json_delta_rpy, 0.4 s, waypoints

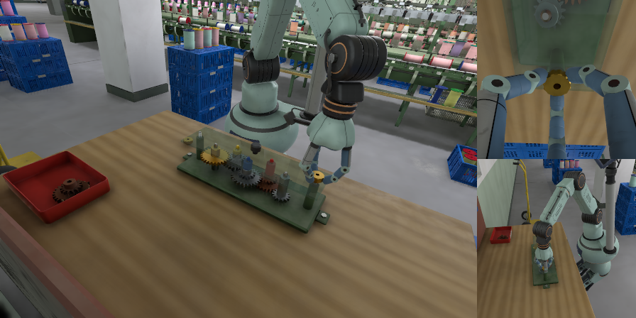R 349 374 115, 0 0 -100, -90 44 0, 25, tips 0 -20 146, 18 10 146, -17 11 146. Base. Camera 841 449 446, -72 -42 -55, -54 84 8

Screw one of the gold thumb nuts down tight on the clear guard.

{"arm": {"position": {"x": 0.0, "y": -0.3, "z": 1.0}, "rotation": {"roll": 0.0, "pitch": 0.0, "yaw": -50.8}, "grip": 0.07, "thumb": {"thumb_x": 0.0, "thumb_y": 19.3, "thumb_z": -10.4}, "index": {"index_x": -25.4, "index_y": -12.9, "index_z": -15.4}, "middle": {"middle_x": 24.4, "middle_y": -15.8, "middle_z": -16.3}}, "base": {"forward": -0.1, "left": 0.0, "turn_left": 0.0}}
